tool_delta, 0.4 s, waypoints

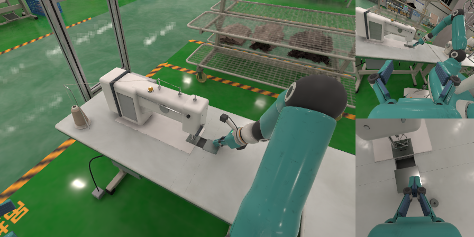R 170 659 509, -49 78 39, 62 0 78, 0. L -330 419 131, 74 13 66, 66 -33 -67, 96. Camera 1357, 0 71 71, 100 0 0

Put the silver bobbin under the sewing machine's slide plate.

R471506481500499500501 L500500500
